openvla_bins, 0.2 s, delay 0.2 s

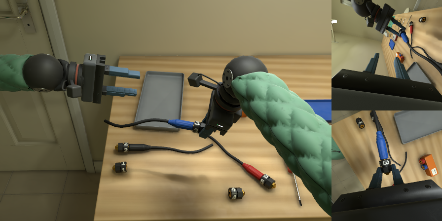R 100 44 776, -27 52 81, 23 -78 58, 26. L -79 -66 754, 97 10 22, -22 76 62, 42. Camera 1545, 1 -73 -68

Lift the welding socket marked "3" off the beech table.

128 124 127 133 138 138 0 147 144 130 128 118 109 98
